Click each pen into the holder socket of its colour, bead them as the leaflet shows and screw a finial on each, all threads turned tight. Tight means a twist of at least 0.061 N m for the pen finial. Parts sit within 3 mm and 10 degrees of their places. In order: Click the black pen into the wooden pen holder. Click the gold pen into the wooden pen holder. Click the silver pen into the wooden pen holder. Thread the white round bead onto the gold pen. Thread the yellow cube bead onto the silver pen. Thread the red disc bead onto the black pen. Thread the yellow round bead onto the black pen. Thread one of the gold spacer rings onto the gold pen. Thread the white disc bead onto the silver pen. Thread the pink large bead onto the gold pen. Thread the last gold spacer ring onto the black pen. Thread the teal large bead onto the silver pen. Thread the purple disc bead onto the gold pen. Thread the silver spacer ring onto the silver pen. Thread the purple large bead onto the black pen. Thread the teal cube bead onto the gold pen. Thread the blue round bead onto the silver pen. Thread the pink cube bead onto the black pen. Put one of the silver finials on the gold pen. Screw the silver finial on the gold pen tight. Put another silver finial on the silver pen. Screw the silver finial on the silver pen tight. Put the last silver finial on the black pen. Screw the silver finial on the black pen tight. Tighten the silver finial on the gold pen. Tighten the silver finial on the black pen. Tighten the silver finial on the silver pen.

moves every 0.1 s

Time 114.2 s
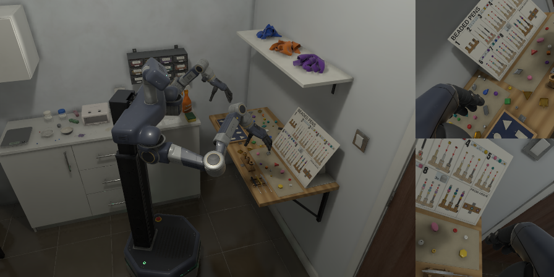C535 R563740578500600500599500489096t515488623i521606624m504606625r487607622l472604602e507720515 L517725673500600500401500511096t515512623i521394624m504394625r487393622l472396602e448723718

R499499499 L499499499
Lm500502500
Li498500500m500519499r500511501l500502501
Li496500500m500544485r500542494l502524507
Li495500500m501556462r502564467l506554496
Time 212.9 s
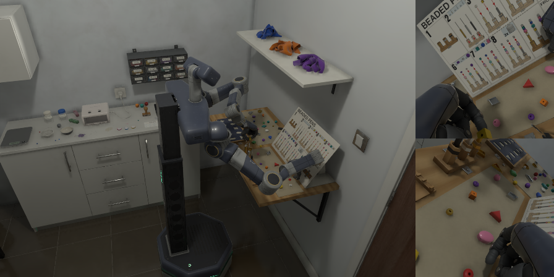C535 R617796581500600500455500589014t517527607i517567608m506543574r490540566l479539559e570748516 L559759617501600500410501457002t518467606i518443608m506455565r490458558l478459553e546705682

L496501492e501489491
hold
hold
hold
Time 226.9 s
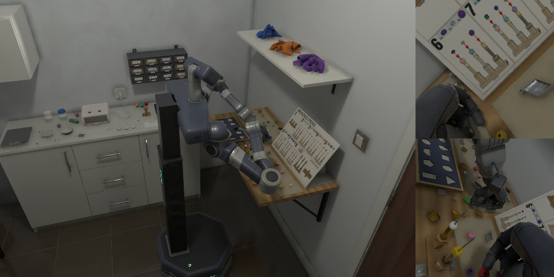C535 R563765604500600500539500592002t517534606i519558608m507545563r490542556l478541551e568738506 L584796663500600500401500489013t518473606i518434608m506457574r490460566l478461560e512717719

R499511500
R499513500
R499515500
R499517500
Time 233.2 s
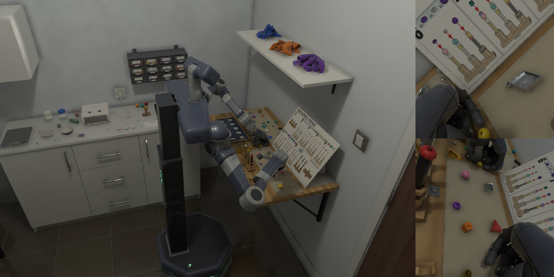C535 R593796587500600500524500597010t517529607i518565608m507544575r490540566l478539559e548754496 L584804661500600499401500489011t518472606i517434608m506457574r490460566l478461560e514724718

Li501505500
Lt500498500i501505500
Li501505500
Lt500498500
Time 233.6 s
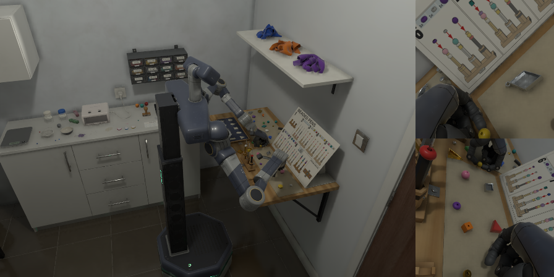C535 R593796587500600500524500597010t517529607i518565608m507544575r490540566l478539559e548754496 L584804661500600499401500489004t518468607i519441608m506457574r490460566l478461560e514724718

Lt500501499i500500499
Lt500500499i500500499m500500498r500500498l501500498
Lt500498498i500502499m500500497r500500497
L499500500t500497499m500500497l501500497
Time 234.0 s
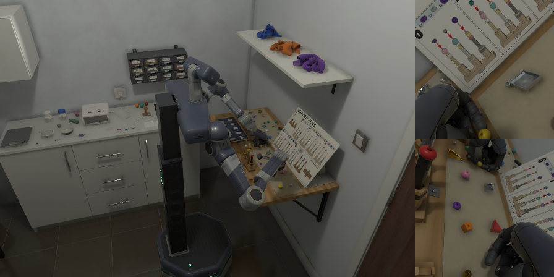C535 R593796587500600500524500597010t517529607i518565608m507544575r490540566l478539559e548754496 L584805661500600499401500489004t517468606i519441607m506457572r490460564l479461558e514724718

Lm500500497r500500497
Lm500500497r500499498l500500498
Lr500499498
Ll500499499
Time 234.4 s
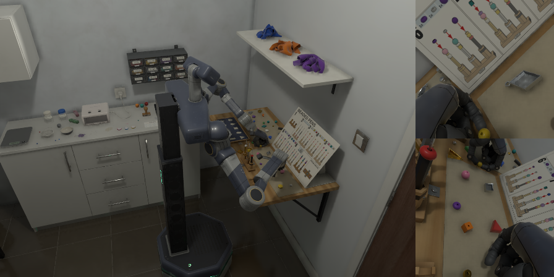C535 R593796587500600500524500597010t517529607i518565608m507544575r490540566l478539559e548754496 L584804661500600499401500489003t518467606i518441607m506456569r490459561l479460556e514724718

hold
hold
L499492500
L498483499
L496475493
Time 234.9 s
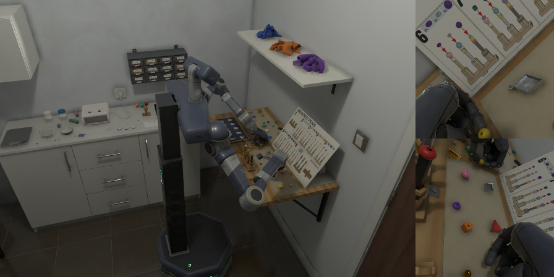C535 R593796587500600500524500597010t517529607i518565608m507544575r490540566l478539559e548754496 L584801661500600500401500489003t518466606i518441608m507457568r490459561l479460555e514722718

L493469484500501500500e506481496
L489466474500502500500e511478493
L486467466500503500500e515481490
L485468463500504500500e517483488
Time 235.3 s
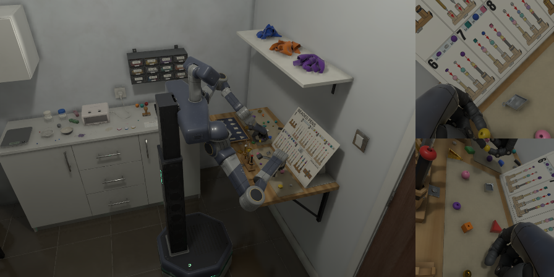C535 R593796587500600500524500597010t517529607i518565608m507544575r490540566l478539559e549754496 L580787651501600499400501491003t518466606i518441608m507457568r490459561l479460555e517713716

L485468463500504500500e519483485
L485467463500504500500e520483483
L484467463500504500500e520482481
L484468463500504501500e520482479
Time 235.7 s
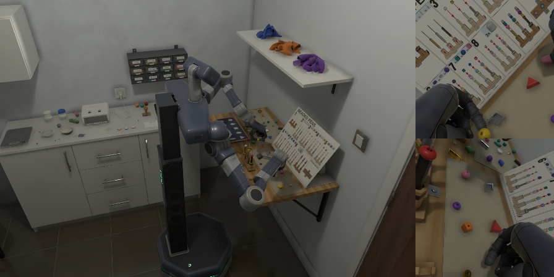C535 R593796587500600500524500597010t517529607i518565608m507544575r490540566l478539559e549754496 L574773634501600500400501497003t518466606i518441608m507457568r490459561l479460555e526705708

L485469463500504501500e521483474
L484472461500504500500e522484471
L483477459500503500500e524487467
L483486461500503500500e523490465
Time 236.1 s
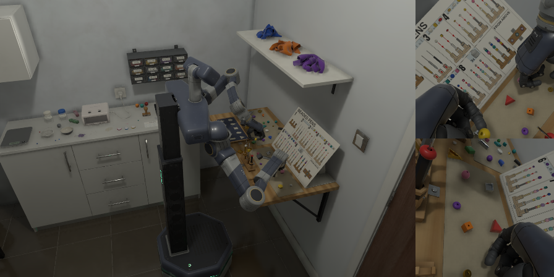C535 R593796587500600500524500597010t517529607i518565608m507544575r490540566l478539559e549754496 L567761617501600500400501503003t518466606i518441608m507457568r490459561l479460555e536698696

L485494464
L489501474500502500500
L493504485
L496503494
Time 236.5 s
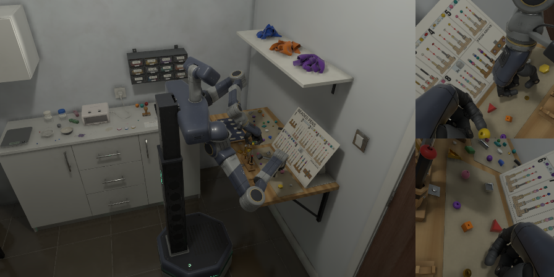C535 R593796587500600500524500597010t517529607i518565608m507544575r490540566l478539559e549754496 L563760605501600500400501506003t518466606i518441608m507457568r490459561l479460555e543697684

hold
Lt501500500i500503499
hold
hold
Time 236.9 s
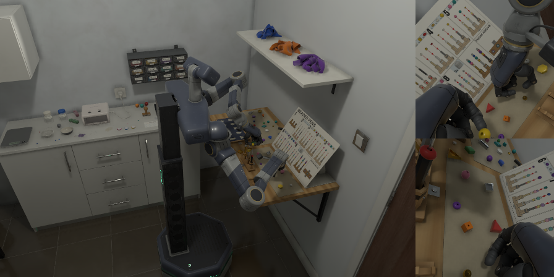C535 R593796587500600500524500597010t517529607i518565608m507544575r490540566l478539559e549754496 L562760604501600500400501506003t518467606i518441608m507457568r490459561l479460555e544697683

L499503501
L499506501
L499506501
L499504501
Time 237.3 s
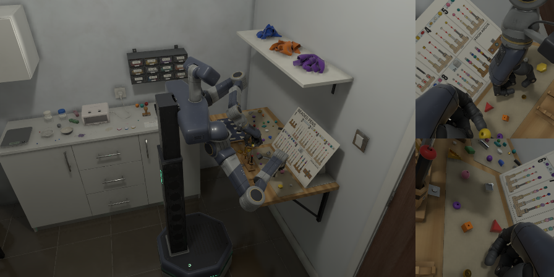C535 R593796587500600500524500597010t517529607i518565608m507544575r490540566l478539559e549754496 L562762604501600500400501506003t519467606i518442608m507457568r490459561l479460555e544698683

L499503501
L499503500t499499500
L499504500
L499504501
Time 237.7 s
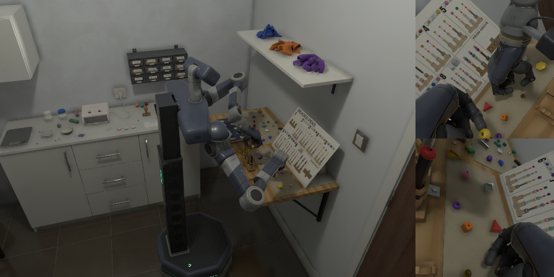C535 R593796587500600500524500597010t517529607i518565608m507544575r490540566l478539559e549754496 L563764604501600500400501506003t518467607i518442608m507457568r490459561l479460555e544699683

L499505501
L499507501
L499510501e501503500
L498513501e502505499
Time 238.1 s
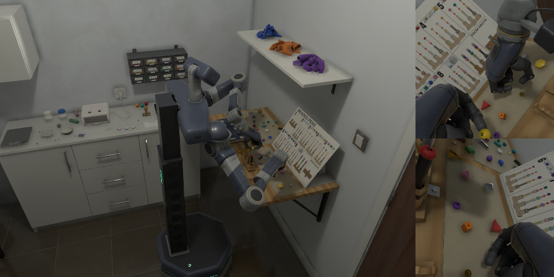C535 R593796587500600500524500597010t517529607i518565608m507544575r490540566l478539559e549754496 L563768605501600500400501506003t518467607i518442608m507457568r490459561l479460555e545701683

L498515500e503507499
L498517500
L498515501
L498512501
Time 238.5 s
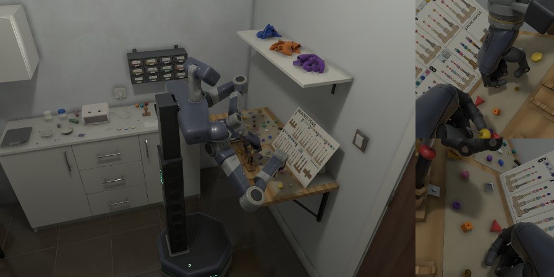C535 R593796587500600500524500597010t517529607i518565608m507544575r490540566l478539559e549754496 L563775605500600500400500506003t518467607i518442608m507457568r490459561l479460555e546704682

L498508500
L499504500
hold
L499500501
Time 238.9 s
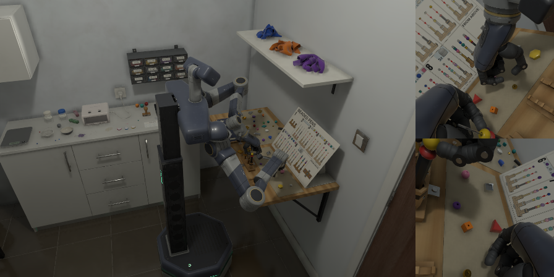C535 R593796587500600500524500597010t517529607i518565608m507544575r490540566l478539559e549754496 L563777604500600500400500506003t518467607i518442608m507457568r490459561l479460555e547706681

hold
hold
Li501501499
Lt500500499i500501500
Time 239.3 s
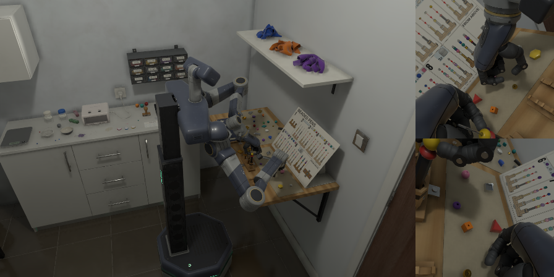C535 R593796587500600500524500597010t517529607i518565608m507544575r490540566l478539559e549754496 L563777605501600500400501506003t518467607i518442608m507457568r490459561l479460555e547706681

Lt500502500i500498500
Lt500503500i499497500
Lt500505502i499496500
Lt500504500i499494500m500500502r500500501l500500501
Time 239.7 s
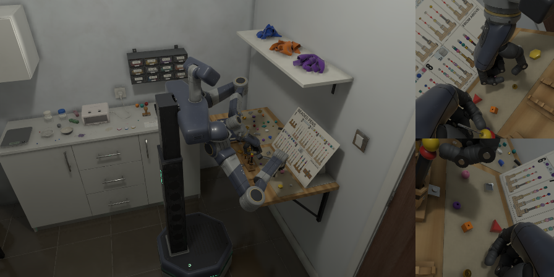C535 R593796587500600500524500597010t517529607i518565608m507544575r490540566l478539559e549754496 L563777605501600500400501506008t518470607i518439608m506457568r490459561l479460555e547706681

Lm500500504r500500502l500501502
Lm500500504l500501503
Lm500500503r500500502
Lm500500502r500500502l500500502
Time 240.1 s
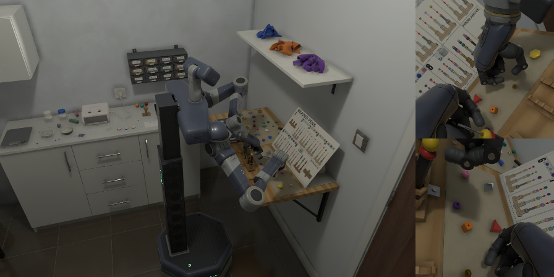C535 R593796587500600500524500597010t517529607i518565608m507544575r490540566l478539559e549754496 L563777605501600500400501506012t518473607i517434608m506457573r490459564l478461558e547706681

Lr500500502
hold
Lr500501501
Lm500500501r500501501
Lr500501501
L498496501
L498489501
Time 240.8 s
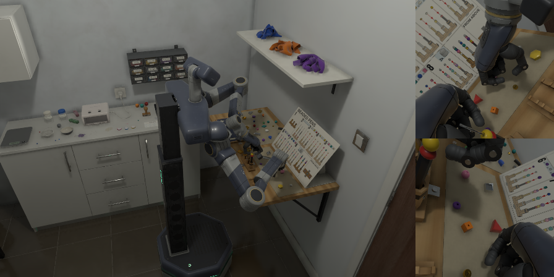C535 R593796587500600500524500597010t517529607i518565608m507544575r490540566l478539559e549754496 L563776605501600500400501506012t518473607i517434608m507457574r490460566l478460559e547706681

L498479501e495486505
L498470503e492482507
L494467511500501500500e486481517
L489470525500502500500e477485532
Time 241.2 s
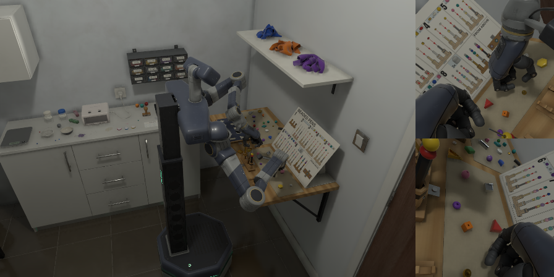C535 R593796587500600500524500597010t517529607i518565608m507544575r490540566l478539559e549754496 L561763608501600500400501507012t518473607i517434608m507457574r490460566l478460559e543699685

L485477536500503500500e468490544
L482486543500503501500e461498548
L481492545500504501500e456514552
L481493545500504500500e450527552
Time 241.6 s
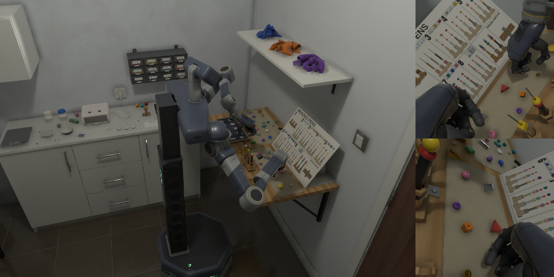C535 R593796587500600500524500597010t517529607i518565608m507544575r490540566l478539559e548754496 L554757627500600500401500512012t518473607i517434608m507457574r490460566l478460559e526698706

L481493545500504500500e442534548
L481493545500504501500e432534542
L481493545500504501500e424531531
L481493545500504500500e418532520
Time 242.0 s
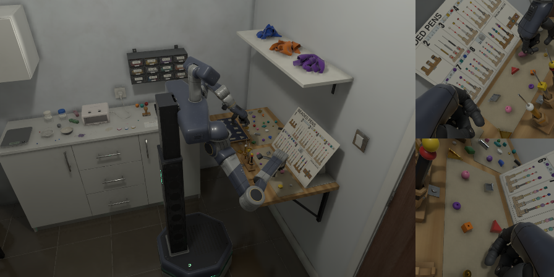C535 R593796587500600500524500597010t517529607i518565608m507544575r490540566l478539559e548754496 L546754646500600499402500518012t518473607i517434608m507457574r490460566l478460559e497713724

L482493542500504500500e424532508
L485494538501503501500e437529501
R500500499500499500500 L488496531501502501500e454523495
L491497522e468517495
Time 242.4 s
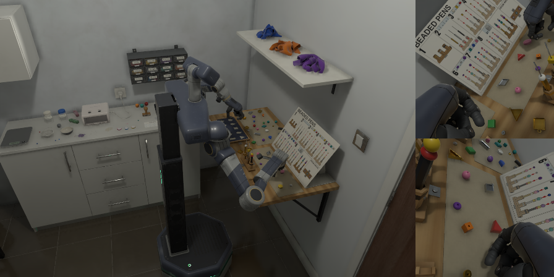C535 R593796587500600500523500597010t517529607i518565608m507544575r490540566l478539559e549754496 L539752662500600499402500522012t518473607i517434608m507457574r490460566l478460559e468726725

L494497513500501500500e482510495
R499499500 Le493503498
hold
hold
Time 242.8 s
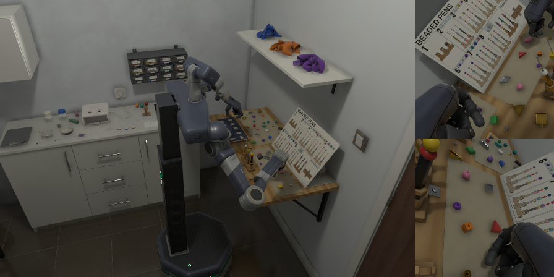C535 R593796587500600500523500597010t517529607i518565608m507544575r490540566l478539559e549754496 L539752664500600499403500523012t518473607i517434608m507457574r490460566l478460559e463729724

hold
R498502500
R497505501
R496508501
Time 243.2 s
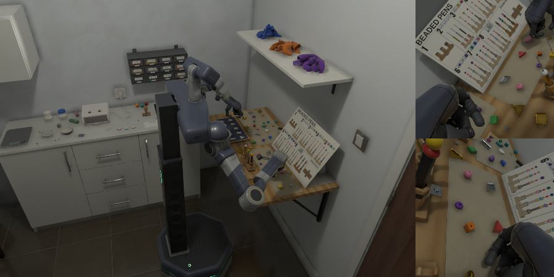C535 R592798588500600500523500597010t517529607i518565608m507544575r490540566l478539559e548755496 L539752664500600499403500523012t518473607i517434608m507457574r490460566l478460559e463728724

R495511501
R495513501
R497512501
R498510500
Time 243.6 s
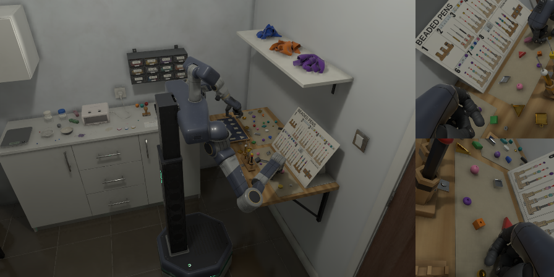C535 R591803588500600500523500597010t517529607i518565608m507544575r490540566l478539559e546758497 L539752664500600499403500523012t518473607i517434608m507457574r490460566l478460559e463728724

R499507499
hold
hold
hold
Rt500505500i500496500
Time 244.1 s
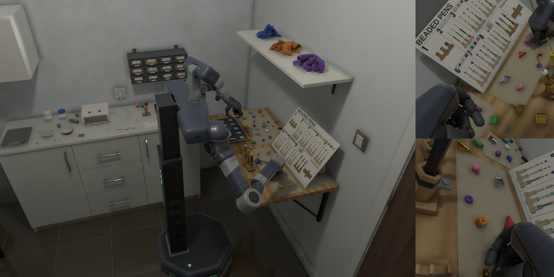C535 R591804588500600500523500597010t517529606i518565607m507544575r490540566l478539559e546758497 L539752664500600499403500523012t518473607i517434608m507457574r490460566l478460559e463728724

R500501499
Ri500496501
Ri500496501
Ri500496500
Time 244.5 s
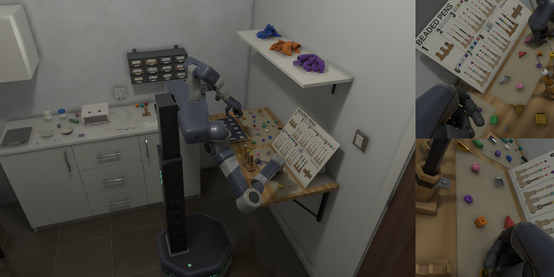C535 R591804588500600501523499597003t517534606i518560608m507544575r490540566l478539559e546758497 L539752664500600499403500523012t518473607i517434608m507457574r490460566l478460559e463728724

Rt500501500i500495500
Rt500502500i500495500
Rt500503500
Rt500500499i500499499m500500499
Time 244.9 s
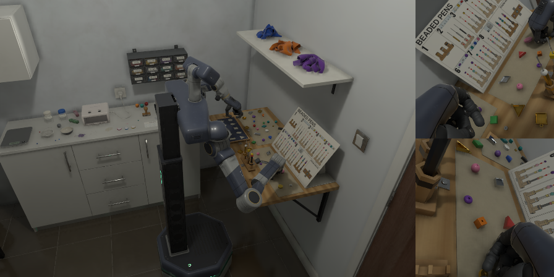C535 R591804589500600501523499597000t517535607i518557608m507544575r490540566l478539559e546758497 L539752664500600499403500523012t518473607i517434608m507457574r490460566l478460559e463728724

Rt501503498i501498498m500500497r500500498l501500498
Rt501504497i501496497r500500497
Rm500500497l501500497
R499501499t500504498m500500497r500500497
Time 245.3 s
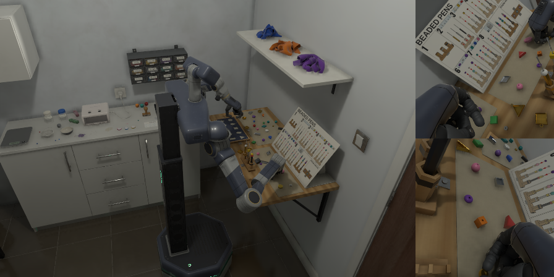C535 R591804588500600501523499597000t518535605i519557607m507544571r490540563l479539557e546758497 L539752664500600499403500523012t518473607i517434608m507457574r490460566l478460559e463728724

Rm500500497r500500497l500500498
R499500499m500500497l500500498
R499494499m500500497r500500497l500500498
R499485500
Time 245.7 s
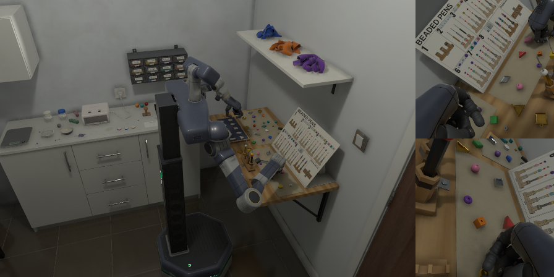C535 R591802588500600500523500597000t518535605i519557607m507544567r491540560l479539554e546758497 L539752664500600499403500523012t518473607i517434608m507457574r490460566l478460559e463728724

R496475503500501500500i501495498m500500497r500501497l500501498e509487498
R492467507500502500500
R488462513500503500500t501505498m500500497r499501498l500501498
R483460519500503500500
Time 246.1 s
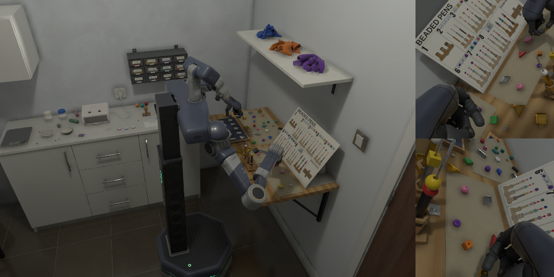C535 R587788593500600500526500596000t518535606i519557607m507544564r490541557l479541552e551752497 L539752664500600499403500523012t518473607i517434608m507457574r490460566l478460559e463728724

R481460520500503500500 L499500500
R481460520500503500500m500501499r500501499l500501499e526478511
R480460521500504500500e529473515
R478462523500504500500
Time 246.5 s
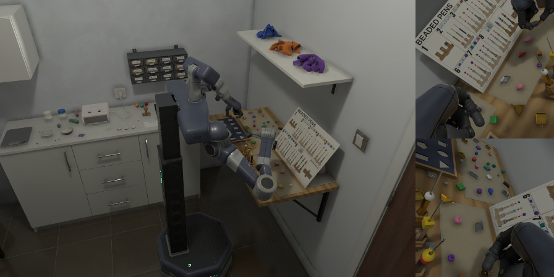C535 R578770602501600500532500595001t518535606i519557607m507545563r490542556l478542551e562743502 L539752664500600499403500523012t518473607i517434608m507457574r490460566l478460559e463729724

R476466526500504500500
R474472528500504500500
R471481532500504500500
R469489534500503501500e527479543
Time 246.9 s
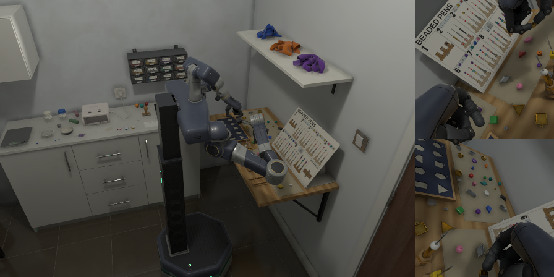C535 R567760615501600499537500593001t518535606i519557607m507545563r490542556l478542551e575733516 L539752664500600499403500523012t518473607i517434608m507457574r490460566l478460559e463728724

R470495532501503501500e521482544
R474499527
R481502518501501500500
R489505510500501500500
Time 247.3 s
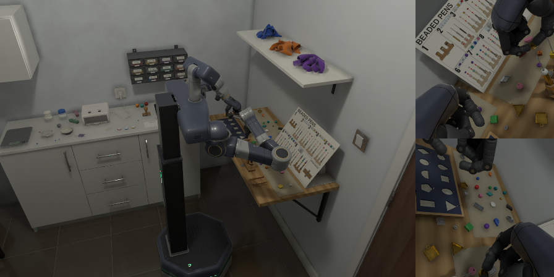C535 R557760626500600500539500592001t518535606i519557607m507545563r490542556l478542551e583727533 L539752664500600499403500523012t518473607i517434608m507457574r490460566l478460559e463728724

R494504504
hold
hold
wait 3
R500500498
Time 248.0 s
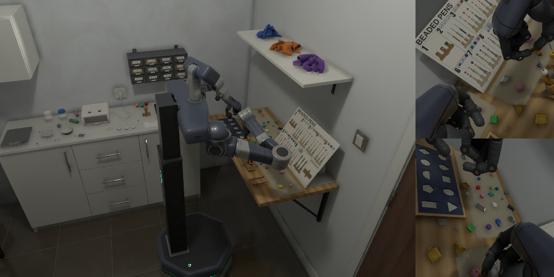C535 R556760627500600500540500592001t518535606i519557607m507545563r490542556l478542551e583727535 L539752664500600499403500523012t518473607i517434608m507457574r490460566l478460559e463728724

hold
hold
hold
R499503500
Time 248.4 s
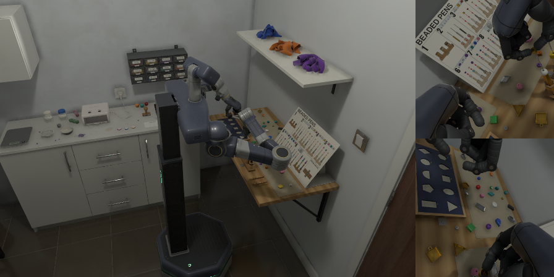C535 R556761626500600500540500592001t518535606i519557607m507545563r490542556l478542551e583727535 L539752664500600499403500523012t518473607i517434608m507457574r490460566l478460559e463729724

R499506500
R499507499
R499505499
R499504499
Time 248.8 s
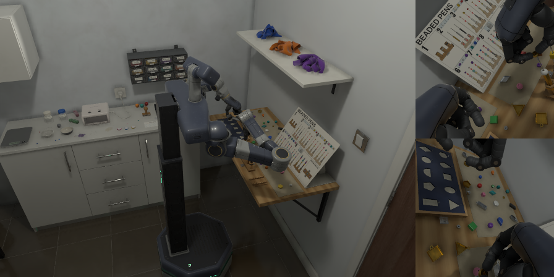C535 R556763627500600500540500592001t518535606i519557607m507545563r490542556l478542551e583729534 L539752664500600499403500523012t518473607i517434608m507457574r490460566l478460559e463729724

R499503499
R500503499
R500504499
R499505499t501504499i501495497r500501499
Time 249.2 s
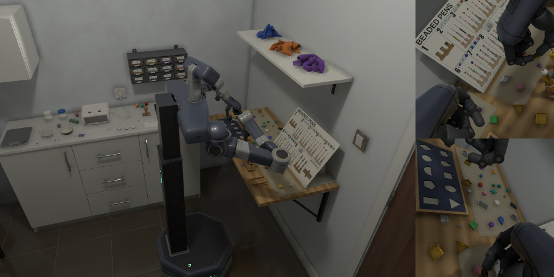C535 R556765627500600500540500592001t518535606i519557607m507545563r490542556l478542551e583730534 L539752664500600499403500523012t518473607i517434608m507457574r490460566l478460559e463728724

R499507499
R499511499e499503497
R499513499
R499515498
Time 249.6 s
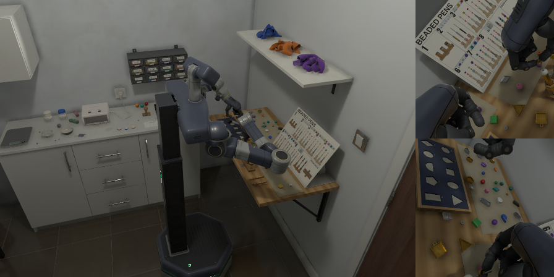C535 R556770627500600500540500592001t518535606i519556607m507545563r490543556l478542551e582732533 L539752664500600499403500523012t518473607i517434608m507457574r490460566l478460559e463729724

R499516499
R499514499
R499510499
hold
